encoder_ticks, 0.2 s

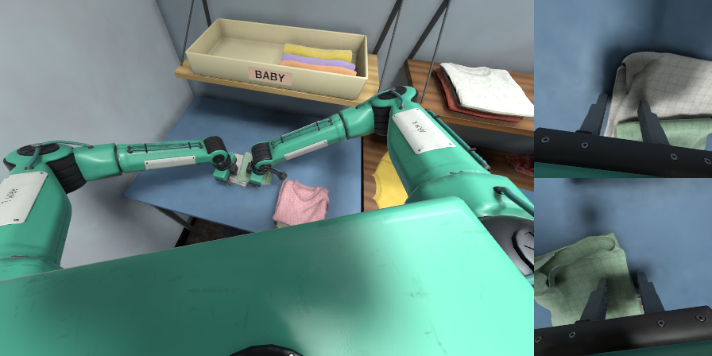R joints 76 25 -113 104 59 -57 25, 500 -33 16, 15 15 -98, -91 40 -8, 38. L joints 72 28 -105 98 69 -63 -42, 528 65 15, 3 -11 -99, 88 -46 8, 42. Torso joints 673. Base. Camera 120 -12 687, 49 -9 -87, -18 -98 0
2914,2327,762,3233,2723,1398,2329,38,2867,2362,856,3158,2839,1327,1571,42,673,0,0,2048

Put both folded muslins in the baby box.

2911,2327,760,3231,2721,1400,2328,38,2865,2361,855,3156,2837,1330,1570,42,672,0,0,2048
